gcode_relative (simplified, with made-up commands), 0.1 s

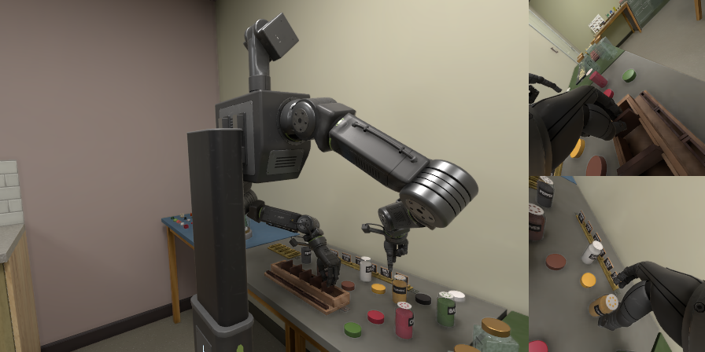R 374 -222 958, 0 0 -100, 87 50 0, 58, tips 13 4 105, 20 74 106, 5 75 105, -8 34 56, -18 33 50. L 239 -84 879, -1 -8 -100, 2 100 -8, 0, tips 13 -33 103, 19 -45 105, 6 -45 105, -8 -34 52, -15 -29 52. Base. Camera -426 -726 1341, 55 83 -11, 83 -56 -3

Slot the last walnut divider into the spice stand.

T2 G91 G1 X0.2 Y0.2 Z-2.1 A0.0 B0.0 C0.0 S0.6
